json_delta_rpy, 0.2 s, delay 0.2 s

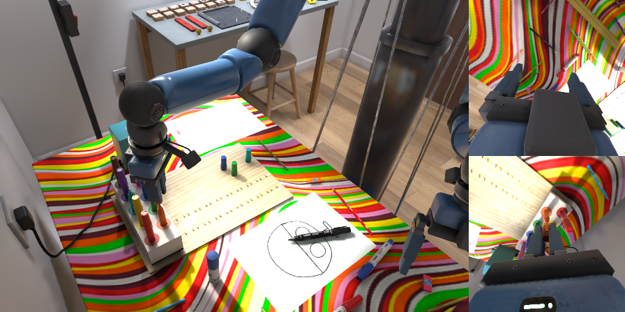R 644 -224 174, 2 -4 -100, 88 47 0, 15. L 507 281 233, 34 9 -94, 26 -97 0, 94. Base. Camera 905 205 711, -57 -47 -67, -64 77 0

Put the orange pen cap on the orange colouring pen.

{"right": {"position": {"x": -0.6, "y": -0.6, "z": -8.3}, "rotation": {"roll": 1.6, "pitch": 0.7, "yaw": 0.0}, "grip": 0.08}}
